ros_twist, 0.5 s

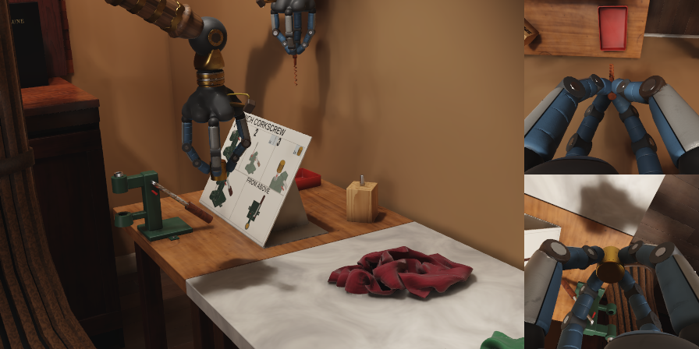R 726 68 261, 0 0 -100, -79 -61 0, 30, tips 0 -27 178, 25 0 178, 0 22 178, -24 -1 179. L 543 713 430, 0 0 -100, -95 -31 0, 6, tips 0 12 179, 12 0 178, 1 -13 179, -14 0 179. Base. Camera 1671 -1134 699, -54 79 -29, 83 55 -5

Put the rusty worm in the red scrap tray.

right_twist: {linear: {x: 0.000, y: 0.000, z: 0.000}, angular: {x: 0.00, y: 0.00, z: 0.00}}
right_gripper: {position: 0.015}
right_thumb: {thumb_x: 0.000, thumb_y: 0.000, thumb_z: 0.000}
right_index: {index_x: 0.000, index_y: -0.002, index_z: 0.000}
right_middle: {middle_x: 0.000, middle_y: 0.002, middle_z: 0.000}
right_ring: {ring_x: 0.000, ring_y: 0.000, ring_z: 0.000}
left_twist: {linear: {x: -0.002, y: 0.000, z: -0.077}, angular: {x: 0.00, y: 0.00, z: 0.00}}
left_gripper: {position: 0.000}
left_thumb: {thumb_x: 0.000, thumb_y: 0.000, thumb_z: 0.000}
left_index: {index_x: 0.000, index_y: 0.001, index_z: 0.002}
left_middle: {middle_x: 0.000, middle_y: 0.001, middle_z: -0.002}
left_ring: {ring_x: 0.000, ring_y: 0.000, ring_z: 0.000}
cmd_vel: {linear: {x: 0.000, y: 0.000}, angular: {z: 0.000}}
